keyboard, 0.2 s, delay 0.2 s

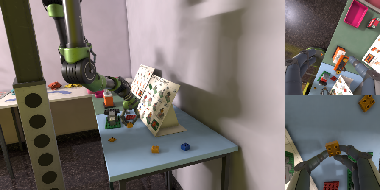R -102 451 1075, -11 99 -4, -98 -11 -15, 16, tips 0 -17 144, 12 24 147, -12 9 144. L -453 128 1640, 0 100 0, 82 0 57, 84, tips 0 51 146, 12 -50 147, -12 -50 147. Base. Camera 492, -2 26 97, 100 6 0

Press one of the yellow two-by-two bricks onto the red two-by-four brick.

R> f9 x15
